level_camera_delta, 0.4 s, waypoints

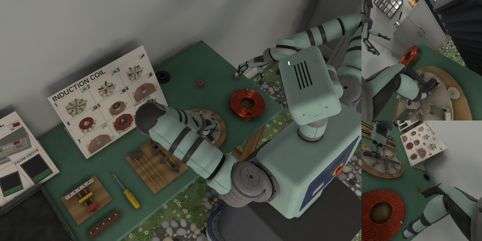R 296 1050 887, 0 100 0, -97 0 26, 81, tips 13 -10 103, 20 89 104, 5 90 105. L 115 1160 666, 1 100 0, -78 0 -63, 4, tips 13 -27 104, 13 -51 105, 6 -37 58. Base. Camera 1960, 0 84 53, 100 0 0

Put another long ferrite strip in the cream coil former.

R500500500500500500500t500500500m500500500 L501510499500503500496t500496499i500504499m500500500 B500500500
